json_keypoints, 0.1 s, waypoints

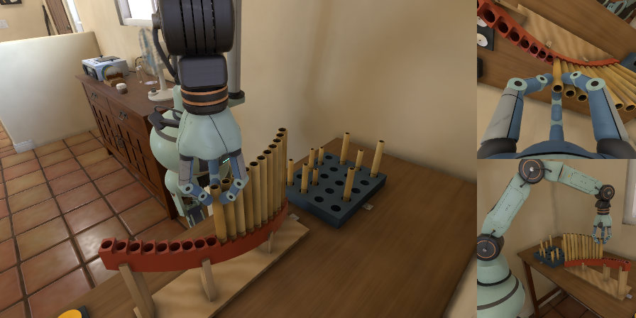R 479 -255 248, -4 -1 -100, 4 100 -1, 15, tips 0 -15 146, 15 9 146, -12 8 145. Base. Camera 780 -421 520, -69 50 -52, 62 79 -7
{"arm": {"points": [483.5, -253.9, 368.1, 478.5, -272.5, 248.4, 479.8, -237.8, 248.0], "thumb": [0.0, -14.5, 145.6], "index": [14.8, 8.8, 145.9], "middle": [-12.3, 7.5, 145.5]}, "base": [0.0, 0.0, 0.000]}

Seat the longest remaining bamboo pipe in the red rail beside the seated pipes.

{"arm": {"points": [482.3, -253.9, 372.9, 478.4, -275.9, 253.1, 480.0, -234.5, 252.7], "thumb": [0.0, -20.6, 145.5], "index": [19.4, 11.3, 145.8], "middle": [-17.5, 10.6, 145.4]}, "base": [0.3, 0.2, 0.000]}
